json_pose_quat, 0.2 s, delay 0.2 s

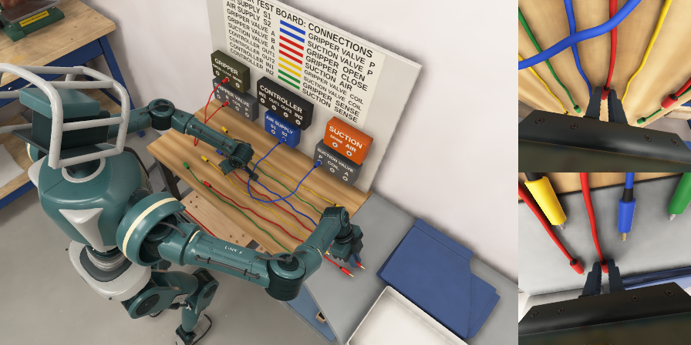R 448 -600 16, 5 -50 -87, 100 8 1, 13. L 461 -32 16, 12 48 -87, -97 23 0, 13. Base. Camera -81 -668 1105, 44 40 -81, 66 -75 -1
{"right": {"position": [0.448, -0.600, 0.016], "rotation": [0.192, 0.656, 0.709, -0.173], "gripper": 0.013}, "left": {"position": [0.461, -0.032, 0.016], "rotation": [0.203, -0.599, 0.758, 0.157], "gripper": 0.013}, "base": [0.000, 0.000, 0.000]}

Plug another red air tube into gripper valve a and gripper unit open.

{"right": {"position": [0.448, -0.599, 0.022], "rotation": [0.192, 0.654, 0.711, -0.172], "gripper": 0.000}, "left": {"position": [0.461, -0.032, 0.022], "gripper": 0.000}}
